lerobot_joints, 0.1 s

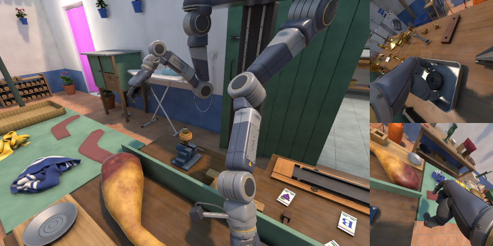R joints 31 -2 2 131 10 -94 -12, 355 -331 292, 0 0 -100, 96 -28 0, 40, tips 15 10 115, 15 85 117, 6 44 74, -10 40 66, -22 39 59. L joints -24 47 82 32 -92 -32 56, 607 251 25, -2 -3 -100, -70 -71 3, 66, tips 16 -6 125, 24 -87 125, 6 -87 125, -10 -41 60, -22 -40 55. Torso joints 771. Base. Camera 814 273 555, -70 -55 -46, -60 80 -4
{"right_j1.pos": 30.8, "right_j2.pos": -1.6, "right_j3.pos": 2.2, "right_j4.pos": 131.5, "right_j5.pos": 10.1, "right_j6.pos": -93.6, "right_j7.pos": -12.5, "right_grip.pos": 41, "right_thumb_x.pos": 15.3, "right_thumb_y.pos": 9.7, "right_thumb_z.pos": 115.1, "right_index_x.pos": 15.2, "right_index_y.pos": 84.7, "right_index_z.pos": 116.6, "right_middle_x.pos": 6.4, "right_middle_y.pos": 43.8, "right_middle_z.pos": 73.9, "right_ring_x.pos": -9.9, "right_ring_y.pos": 40.0, "right_ring_z.pos": 65.8, "right_little_x.pos": -21.6, "right_little_y.pos": 39.2, "right_little_z.pos": 59.3, "left_j1.pos": -23.7, "left_j2.pos": 46.9, "left_j3.pos": 81.8, "left_j4.pos": 32.2, "left_j5.pos": -91.6, "left_j6.pos": -31.9, "left_j7.pos": 55.7, "left_grip.pos": 68, "left_thumb_x.pos": 15.6, "left_thumb_y.pos": -6.1, "left_thumb_z.pos": 124.7, "left_index_x.pos": 24.3, "left_index_y.pos": -86.5, "left_index_z.pos": 125.2, "left_middle_x.pos": 6.4, "left_middle_y.pos": -86.9, "left_middle_z.pos": 125.2, "left_ring_x.pos": -9.9, "left_ring_y.pos": -41.3, "left_ring_z.pos": 60.4, "left_little_x.pos": -21.9, "left_little_y.pos": -40.1, "left_little_z.pos": 54.7, "t1.pos": 770.6, "forward.pos": 0.0, "left.pos": 0.0, "turn_left.pos": 0.0}

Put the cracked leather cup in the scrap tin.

{"right_j1.pos": 30.8, "right_j2.pos": -1.6, "right_j3.pos": 2.2, "right_j4.pos": 131.5, "right_j5.pos": 10.1, "right_j6.pos": -93.6, "right_j7.pos": -12.5, "right_grip.pos": 41, "right_thumb_x.pos": 15.3, "right_thumb_y.pos": 9.6, "right_thumb_z.pos": 115.1, "right_index_x.pos": 15.2, "right_index_y.pos": 84.7, "right_index_z.pos": 116.6, "right_middle_x.pos": 6.4, "right_middle_y.pos": 43.8, "right_middle_z.pos": 73.2, "right_ring_x.pos": -9.9, "right_ring_y.pos": 40.0, "right_ring_z.pos": 65.3, "right_little_x.pos": -21.7, "right_little_y.pos": 39.4, "right_little_z.pos": 58.7, "left_j1.pos": -23.7, "left_j2.pos": 47.0, "left_j3.pos": 81.8, "left_j4.pos": 32.2, "left_j5.pos": -91.6, "left_j6.pos": -31.9, "left_j7.pos": 55.7, "left_grip.pos": 68, "left_thumb_x.pos": 14.8, "left_thumb_y.pos": -6.3, "left_thumb_z.pos": 124.7, "left_index_x.pos": 24.2, "left_index_y.pos": -86.8, "left_index_z.pos": 125.2, "left_middle_x.pos": 6.4, "left_middle_y.pos": -87.2, "left_middle_z.pos": 125.3, "left_ring_x.pos": -9.9, "left_ring_y.pos": -41.6, "left_ring_z.pos": 62.9, "left_little_x.pos": -21.9, "left_little_y.pos": -40.1, "left_little_z.pos": 57.7, "t1.pos": 770.6, "forward.pos": 0.0, "left.pos": 0.0, "turn_left.pos": 0.0}
